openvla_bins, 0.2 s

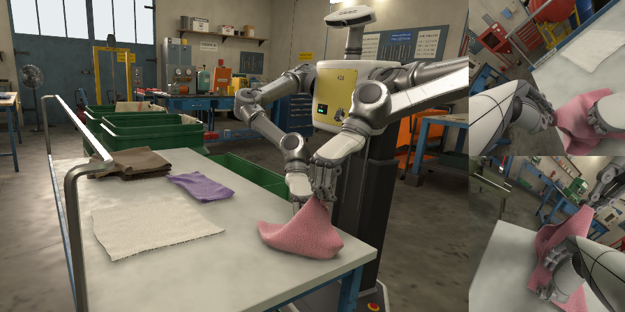R 194 197 875, -4 98 20, 3 21 -98, 38, tips 14 23 134, 25 77 135, 7 77 135, -11 78 131. L 213 87 716, 3 95 30, 87 -17 46, 0, tips 19 -51 132, 28 -62 136, 5 -57 134, -11 -54 132. Base. Camera 1236, 4 -96 -26

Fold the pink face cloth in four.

128 129 128 127 128 128 81 128 133 128 128 126 128 128 125 128 128 125 128 128 128 128 128 128 128 0 128 128 128 128 128 128 128 128 128 128 128 128 128 128 128
